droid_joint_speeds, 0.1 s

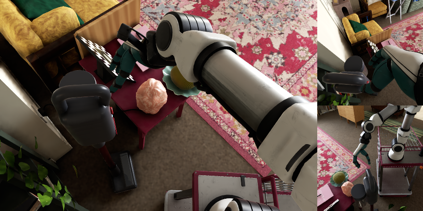R joints 99 -10 41 121 32 40 24, 612 -413 1156, 52 35 -78, 9 -93 -35, 61, tips 15 9 125, 21 85 126, 4 85 125, -12 85 122. Camera 532 -117 1662, -4 -41 -91, -100 -4 7

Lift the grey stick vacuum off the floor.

[-0.31, 0.13, -0.12, 0.02, 0.64, -0.17, -0.76, 0.36, 0.000, 0.000, 0.000, 0.000, 0.000, 0.000, 0.000, 0.000, 0.000, 0.000, 0.000, 0.000]
